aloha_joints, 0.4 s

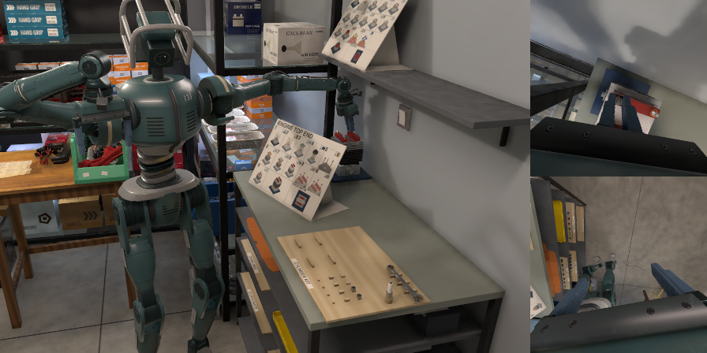R joints 135 63 -102 108 -61 111 -131, 360 -299 418, 0 0 -100, 0 -100 0, 110. L joints 85 109 -88 50 89 -73 20, 117 851 203, 7 27 -96, 98 -19 2, 12. Torso joints 486. Base. Camera 1558 -643 842, -75 53 -40, 58 82 1
[1.478, 1.907, -1.544, 0.872, 1.554, -1.278, 0.356, 0.11, 2.362, 1.098, -1.773, 1.893, -1.056, 1.930, -2.287, 1.00, 0.486, 0.000, 0.000, 0.000]

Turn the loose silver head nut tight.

[1.572, 1.890, -1.560, 0.716, 1.697, -1.320, -0.465, 0.09, 2.362, 1.099, -1.773, 1.895, -1.057, 1.930, -2.287, 1.00, 0.486, 0.000, 0.000, 0.000]
